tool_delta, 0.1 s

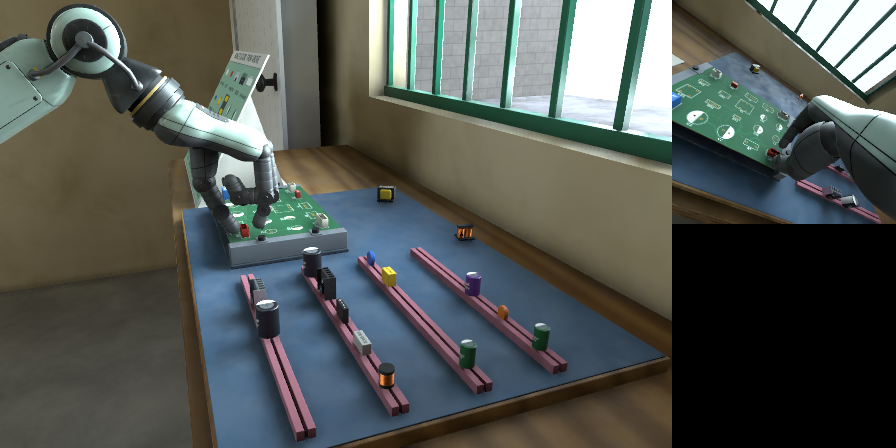R -123 218 610, 9 100 4, 97 -9 23, 5, tips 19 38 149, 21 74 150, 8 52 89, -13 48 80. Base. Camera 291, -1 35 94, 100 2 0

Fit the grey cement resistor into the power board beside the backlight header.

R474511487500500500504t500497500i500503500m500500500r500500500
